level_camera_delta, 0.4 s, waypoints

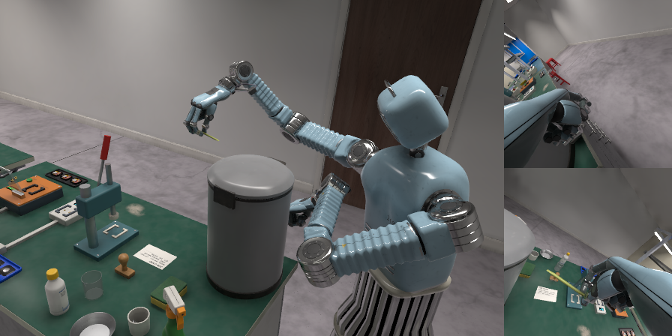R -141 443 1187, 0 100 0, -81 0 -58, 1, tips 15 80 126, 26 96 127, 7 98 127, -10 64 58, -22 62 51. L 218 746 1088, 20 97 -14, 70 -24 -67, 0, tips 34 -119 86, 32 -167 127, 6 -63 69, -9 -58 63, -21 -58 57. Camera 840, 3 43 90, 100 -6 0

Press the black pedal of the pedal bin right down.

R500500500500500500499t502508497i499495498m500495498r500500500l501500500 L494505485499468508500i500500499m500501500r500500501l500500500
